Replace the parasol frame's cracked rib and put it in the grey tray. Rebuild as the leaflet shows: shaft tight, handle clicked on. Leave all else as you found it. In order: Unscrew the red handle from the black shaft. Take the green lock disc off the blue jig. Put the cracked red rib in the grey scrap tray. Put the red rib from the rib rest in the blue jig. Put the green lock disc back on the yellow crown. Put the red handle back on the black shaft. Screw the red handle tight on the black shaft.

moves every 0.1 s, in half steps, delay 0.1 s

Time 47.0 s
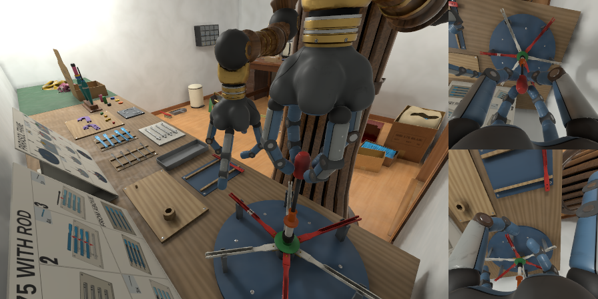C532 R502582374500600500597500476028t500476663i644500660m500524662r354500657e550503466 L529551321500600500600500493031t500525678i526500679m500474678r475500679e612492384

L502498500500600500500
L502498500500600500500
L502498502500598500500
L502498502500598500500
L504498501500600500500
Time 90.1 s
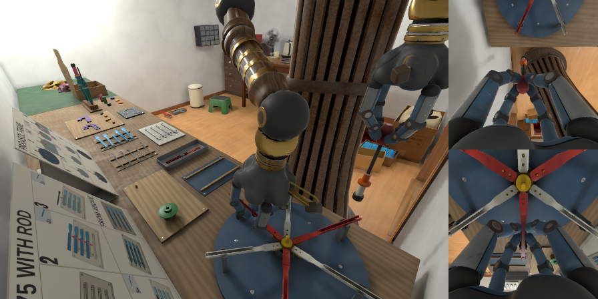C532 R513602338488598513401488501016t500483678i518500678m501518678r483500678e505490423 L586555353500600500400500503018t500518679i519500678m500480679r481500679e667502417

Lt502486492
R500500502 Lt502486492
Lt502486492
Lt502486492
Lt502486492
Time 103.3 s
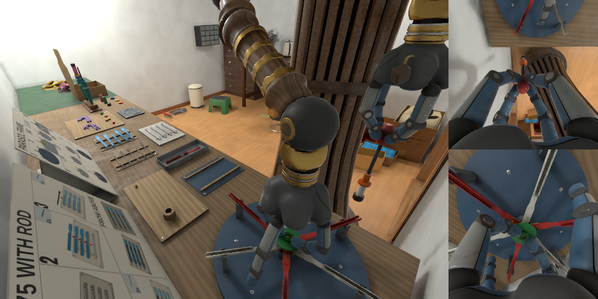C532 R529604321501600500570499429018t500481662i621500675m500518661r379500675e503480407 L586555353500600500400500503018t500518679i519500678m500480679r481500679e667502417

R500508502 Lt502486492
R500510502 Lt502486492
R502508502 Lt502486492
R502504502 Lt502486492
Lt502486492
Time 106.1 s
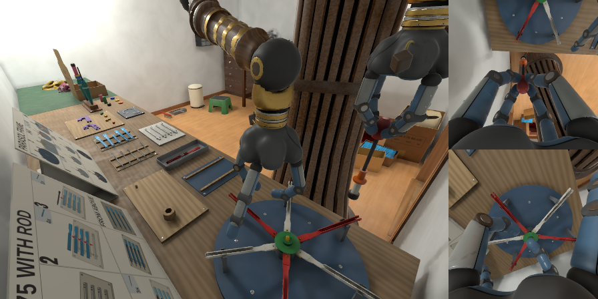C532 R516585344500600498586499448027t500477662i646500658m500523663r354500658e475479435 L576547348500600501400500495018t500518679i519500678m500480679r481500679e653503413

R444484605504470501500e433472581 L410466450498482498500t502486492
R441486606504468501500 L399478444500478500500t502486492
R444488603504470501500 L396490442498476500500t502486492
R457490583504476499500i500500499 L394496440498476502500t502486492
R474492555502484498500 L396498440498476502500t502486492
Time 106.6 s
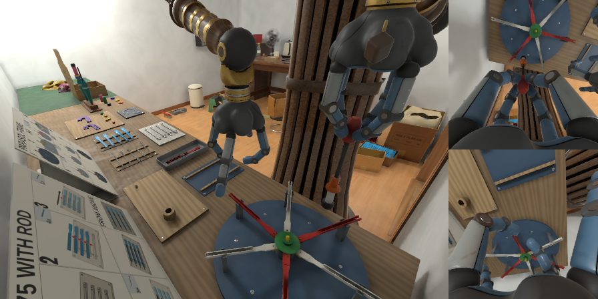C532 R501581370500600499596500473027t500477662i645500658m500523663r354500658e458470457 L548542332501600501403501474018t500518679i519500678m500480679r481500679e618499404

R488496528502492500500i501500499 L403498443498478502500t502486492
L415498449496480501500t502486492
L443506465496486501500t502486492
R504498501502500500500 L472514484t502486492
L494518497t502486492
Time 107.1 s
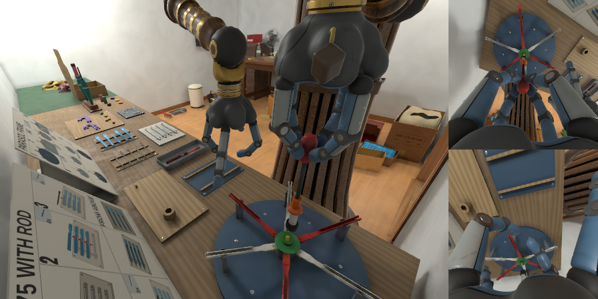C532 R499581374500600500597500477027t500477662i646500657m500523663r354500658e456468459 L529544320501600501408501460018t500518679i519500678m500480679r481500679e599490396

L504516503t502486492
R502498502 L504516503t502486492
L502514500t502486492
L504508501t502486492
L504504501t502486492m501524486
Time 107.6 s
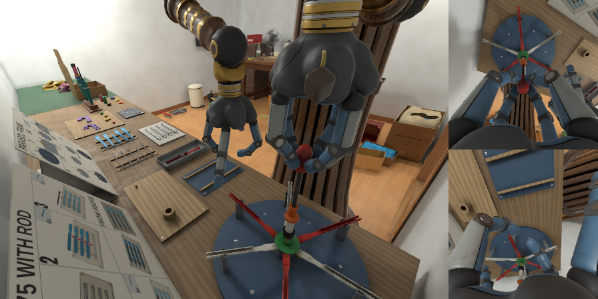C532 R499581374500600500597500476027t500477662i646500657m500523663r354500658e456468459 L529548321500600500408500461018t500518679i519500678m500480679r481500679e600490396

L504502501500500502500t502486492
Lt502486492
Lt502486492
Lt502486492
Lt502486492
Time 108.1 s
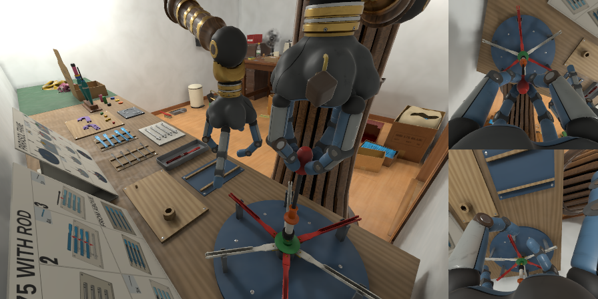C532 R499581374500600500597500477027t500477662i646500657m500523663r354500658e456468459 L529548320500600500408500461018t500518679i519500678m500480679r481500679e600490397

Lt502486492
Lt502486492
R504498499 Lt502486492
Lt502486492
Lt502486492
Lt502486492
Lt502486492
Lt502486492
L504500503t502486492
L506502503t502486492
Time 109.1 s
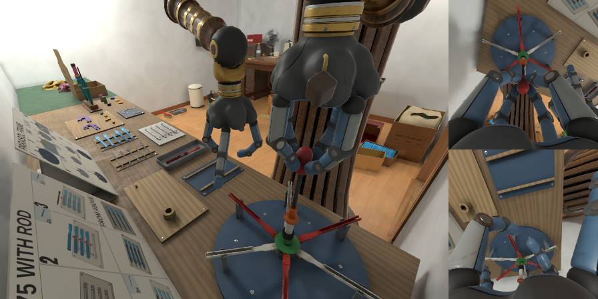C532 R499581373500600500597500477027t500477662i646500657m500523663r354500658e456468458 L529549321500600500408500461018t500518679i519500678m500480679r481500679e600490397

L504504501t502486492r522499487
L504504501t502486492
L504504503t502486492
L504504503t502486492
L502502500t502486492
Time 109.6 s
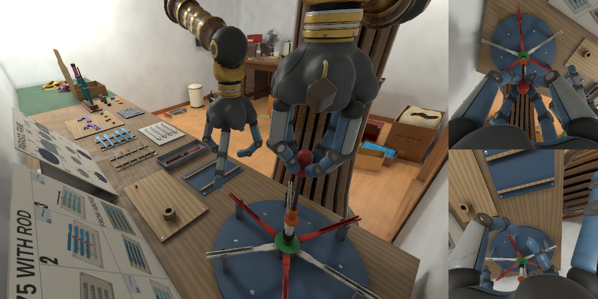C532 R499581373500600500597500477027t500477662i646500657m500523663r354500658e456468458 L529550321500600500408500461018t500518679i519500678m500480679r481500679e601491397

L502500500t502486492
Lt502486492
Lt502486492
Lt502486492m500524486
Lt502486492
Lt502486492
L504498503500502500500t502486492
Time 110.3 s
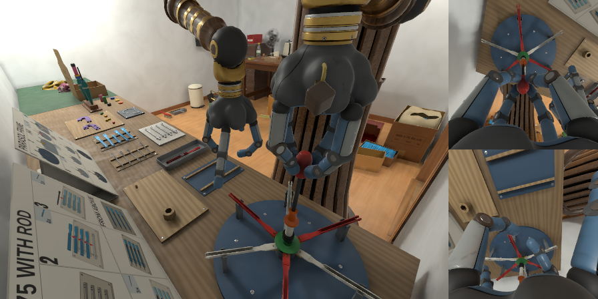C532 R499581373500600500597500477027t500477662i646500657m500523663r354500658e456468459 L529551321500600500408500461018t500518679i519500678m500480679r481500679e601491397

L504498503500534500500t502486492
L504498501500574500500t502486492
L504500501500594500500t502486492
L504500501500598500500t502486492
L504500501500600500500t502486492
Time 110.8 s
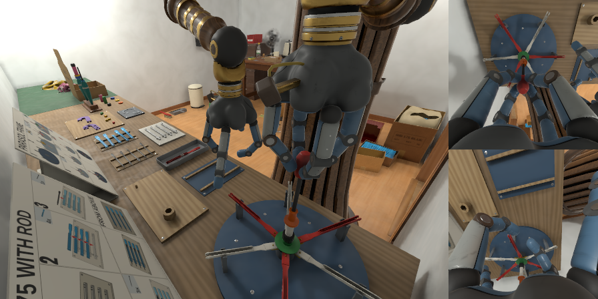C532 R499581373500600500597500477027t500477662i646500657m500523663r354500658e456468459 L529551321500600500403500524018t500518679i519500678m500480679r481500679e603491394

L504500503502600500500t502486492m501524486
L506500503502600500500t502486492
L506500503500600500500t502486492
L506500501500600500500t502486493
L504500501500600500500t502486493
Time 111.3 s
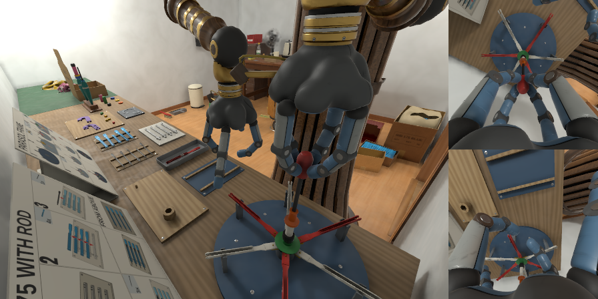C532 R499581373500600500597500477027t500477662i646500657m500523663r354500658e456468459 L530551321500600500464500593018t500518679i519500678m500480679r481500679e607492391

L502500500502600500500t502486493
L502500500500600500500t502486492r522498487
L502500500500600500500t502486492
L504500501500598500500t502486492
L504500501500598500500t502486493
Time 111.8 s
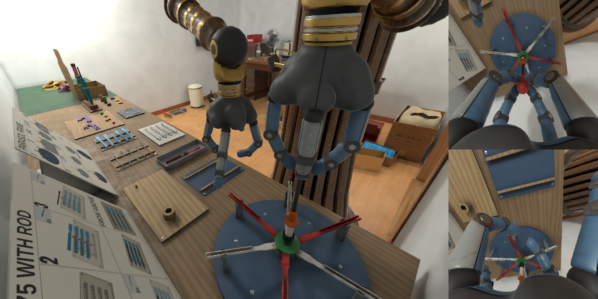C532 R499581373500600500597500477027t500477662i646500657m500523663r354500658e456468458 L529551321500600500554500584018t500518679i519500678m500480679r481500679e609492388

L504500501500600500500t502486493i478500487
L504500501500600500500t502486493
L502500502500600500500t502486492
L502500502500600500500t502486492e500496490
L502500500500600500500t502486492
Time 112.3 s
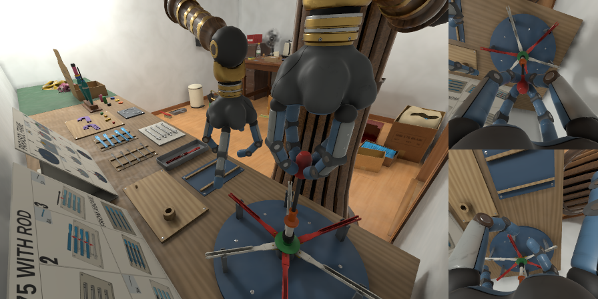C532 R499581373500600500597500477027t500477662i646500657m500523663r354500658e456468459 L529551321500600500600500504018t500518679i519500678m500480679r481500679e612492385

L504500501500600500500t502486492
L504500501500600500500t502486492
L504500501500600500500t502486492
L504500501500600500500t502486492
L502500502500600500500t502486492
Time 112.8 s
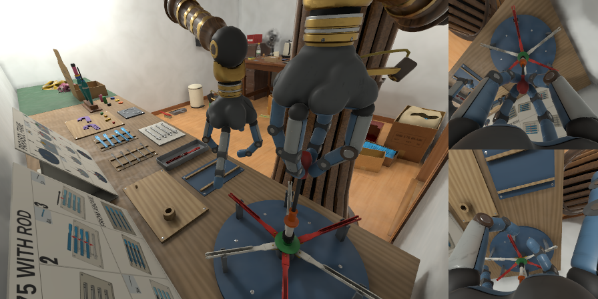C532 R499581373500600500597500477027t500477662i646500657m500523663r354500658e456468459 L530551321500600500561500421018t500518679i519500678m500480679r481500679e614492382

L502500502500598500500t502486492
L504500501500598500500t501492496i487500493m500514493r512499493
L504500501500600500500t500499500i499500500m500501500r501500500
L504500503500588502500t500501500i501500500m500499500r499500500
L504500503500550502500t500501500i501500500m500499500r499500500
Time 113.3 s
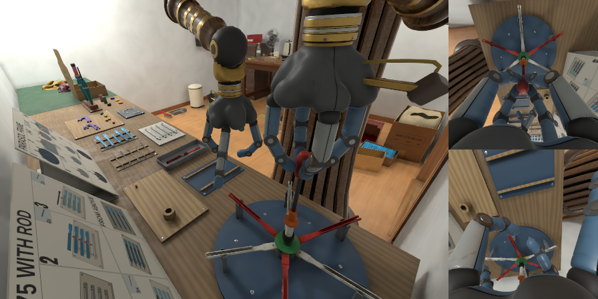C532 R499581373500600500597500477027t500477662i646500657m500523663r354500658e456468459 L529551321500600500475500403021t500519679i521499679m499478680r479500679e617491378

Lt500502499i502500499m500499499r499500499
Lt500502499i502500499m501498499r498500499
Lt500506500i505501500m501495500r495499500
Lt500505500m501496500
L504498501500500500500i502500501m500498500r497500500
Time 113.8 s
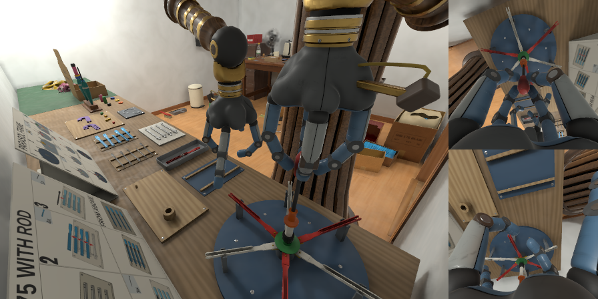C532 R499581373500600500597500477027t500477662i646500657m500523663r354500658e456468459 L529551321500600500469500405031t500525679i525500678m500474679r475500679e617491378

L504498501500498500500i501500500r499500500
L502498500500466500500
L502498502500426500500r501500500
L504498503500404500500
L504498501500400500500
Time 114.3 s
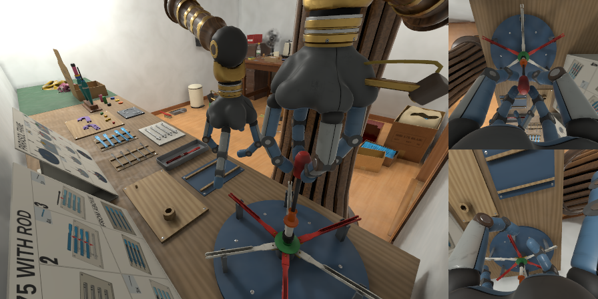C532 R499581373500600500597500477027t500477662i646500657m500523663r354500658e456468459 L530551321500600500515500401033t500526679i526500678m500474679r474500679e616492380

L502498502500400500500
L502498502500400500500
L502498500500400500500
L502498500500400500500
L504498501498402500500
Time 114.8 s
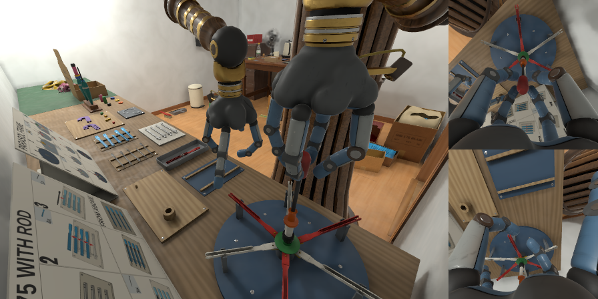C532 R499581373500600500597500477027t500477662i646500657m500523663r354500658e456468459 L529551321500600500589500455033t500526679i526500678m500474679r475500679e613492383

L504498501500402500500e482498513
L502498500500400500500
L502500502500400500500
L504500501500400500500
L504498501500400500500
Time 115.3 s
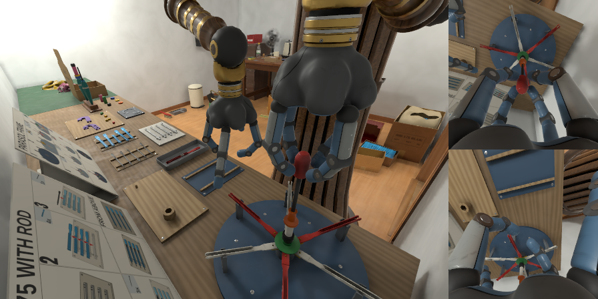C532 R499581374500600500597500477027t500477662i646500657m500523663r354500658e456468459 L530551321500600500589500546033t500526679i526500678m500474679r475500679e610492387

L502498502500402500500
L502498502500402500500
L504498501500400500500
L504498501498400500500
L502498500498400500500
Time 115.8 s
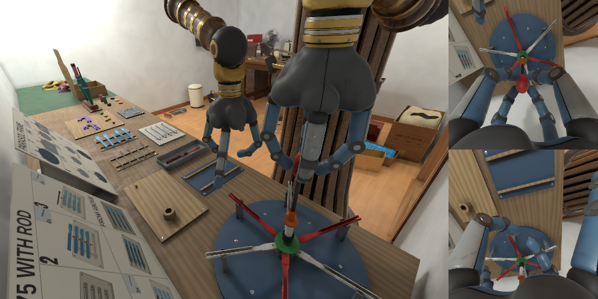C532 R499581373500600500597500477027t500477662i646500657m500523663r354500658e456468458 L530551321500600500514500599033t500526679i526500678m500474679r475500679e608492389

L502498500500400500500
L504498503500400500500
L504498503500402500500
L504498501500402500500
L502498500498400500500
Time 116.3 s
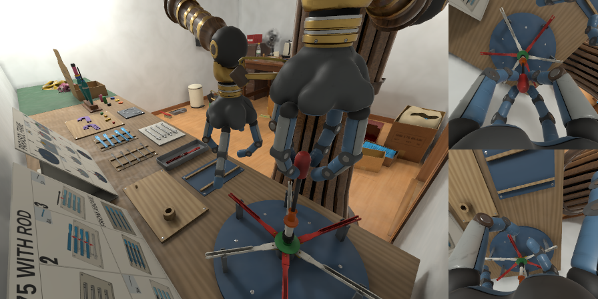C532 R499581373500600500597500477027t500477662i646500657m500523663r354500658e456468458 L530551321500600501428500569033t500526679i526500678m500474679r475500679e605491392

L502498502498400500500
L504498503500400502500
L504498501500400500500t500496500i496500500m500505500r505500500
L504500503500400500500
L502498502498414500500t500496500i496500500m500506500r505500500
